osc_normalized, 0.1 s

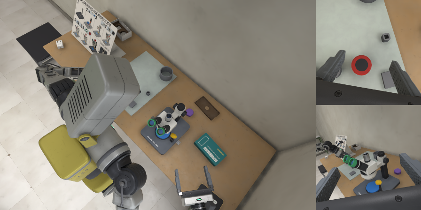R 253 -348 360, 55 83 -7, 83 -56 -1, 110. L 386 261 126, 59 -20 -78, -32 -95 0, 82. Base. Camera 45 -296 1170, 33 28 -90, 75 -65 7

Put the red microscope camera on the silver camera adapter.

[0.000, 0.000, 0.000, 0.000, 0.000, 0.000, -1.00, -0.004, 0.011, -0.045, -0.006, 0.011, 0.015, -0.49, 0.000, 0.000, 0.000]
